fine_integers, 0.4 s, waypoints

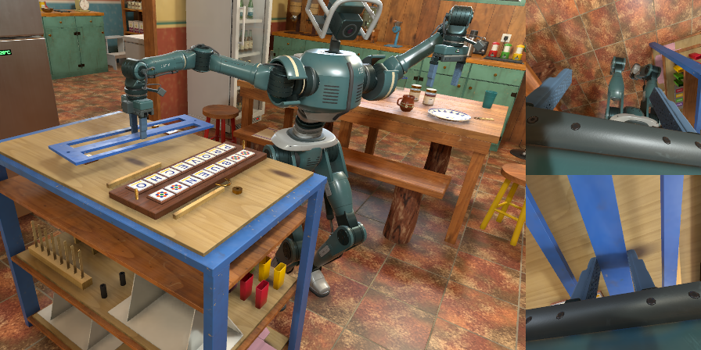R -13 -717 97, 0 -1 -100, 92 40 -1, 39. L 349 228 310, 0 0 -100, 0 -100 0, 110. Base. Camera 1244 -922 557, -79 43 -43, 45 89 7
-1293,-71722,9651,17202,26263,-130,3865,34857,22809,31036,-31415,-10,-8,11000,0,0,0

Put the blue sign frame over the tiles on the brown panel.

11958,-63005,9769,16153,26927,24,2803,34873,22827,31018,-31423,-10,-4,11000,11,12,4
